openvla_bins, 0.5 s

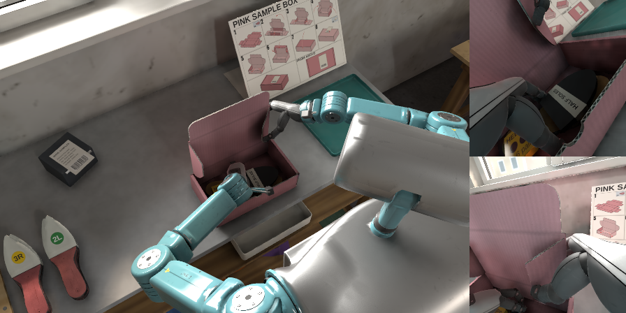R 76 -74 1265, -65 68 33, -50 -72 48, 42, tips 16 18 124, 21 74 125, 4 74 125. L 25 91 1313, 16 49 85, 20 83 -52, 96, tips 15 10 124, 21 -102 125, 4 -103 125. Base. Camera 1931, 0 -57 -82

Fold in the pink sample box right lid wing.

128 127 129 128 128 128 102 127 130 129 128 128 128 128 128 128 128 128 128 128 128 128 255 128 128 128 128 128 128 128 128 128 128 128 128
